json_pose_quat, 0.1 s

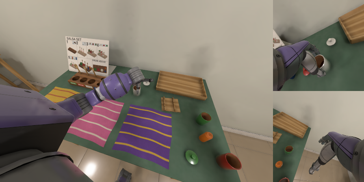R 477 -329 312, 0 0 -100, 100 0 0, 96, tips 15 -12 123, 21 106 124, 4 106 125, -13 107 122. L 541 249 63, 0 0 -100, -84 -54 0, 64, tips 15 -6 125, 24 -86 126, 6 -85 125, -10 -41 66. Base. Head 28 48. Camera 136 37 539, 59 31 -74, 47 -88 0
{"right": {"position": [0.477, -0.329, 0.312], "rotation": [0.000, -0.708, -0.707, -0.001], "gripper": 0.096, "thumb": [0.015, -0.012, 0.123], "index": [0.021, 0.106, 0.124], "middle": [0.004, 0.106, 0.125], "ring": [-0.013, 0.107, 0.122]}, "left": {"position": [0.541, 0.249, 0.063], "rotation": [0.001, 0.877, -0.480, 0.001], "gripper": 0.064, "thumb": [0.015, -0.006, 0.125], "index": [0.024, -0.086, 0.126], "middle": [0.006, -0.085, 0.125], "ring": [-0.010, -0.041, 0.066]}, "base": [0.000, 0.000, 0.000], "head": [0.490, 0.839]}

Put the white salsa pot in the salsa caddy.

{"left": {"gripper": 0.058, "thumb": [0.015, -0.009, 0.125], "index": [0.024, -0.083, 0.126], "middle": [0.006, -0.080, 0.125]}}
